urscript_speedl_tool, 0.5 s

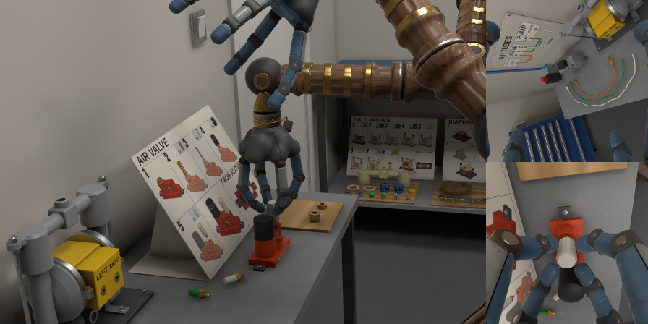R 24 596 1458, 0 100 1, 34 1 -94, 37, tips 0 -28 179, 28 0 179, 0 28 179, -28 0 178. L -39 199 1127, -75 61 -24, 3 40 92, 195, tips 0 110 179, 110 0 179, 0 -110 179, -110 0 179. Camera 705, -2 32 95, 100 7 0

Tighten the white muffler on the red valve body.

speedl(in_tool([0.000, 0.000, 0.001, -0.01, -0.01, -0.19]), a=5) # right
rq_move(210) # right
set_thumb([0.000, 0.006, 0.000]) # right
set_index([-0.006, 0.000, 0.000]) # right
set_middle([0.000, -0.006, 0.000]) # right
set_ring([0.006, 0.000, 0.000]) # right
speedl(in_tool([0.000, 0.000, 0.000, 0.00, 0.00, 0.00]), a=5) # left
rq_move(0) # left
set_thumb([0.000, 0.000, 0.000]) # left
set_index([0.000, 0.000, 0.000]) # left
set_middle([0.000, 0.000, 0.000]) # left
set_ring([0.000, 0.000, 0.000]) # left
